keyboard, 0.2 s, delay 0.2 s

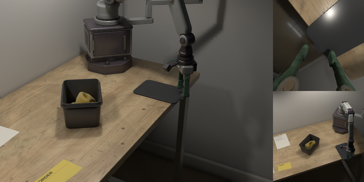R 203 685 1327, 1 100 3, -17 -3 98, 60. Camera 1585, 1 47 89, 100 -2 0

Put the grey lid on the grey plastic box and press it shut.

> d9 s4 e13
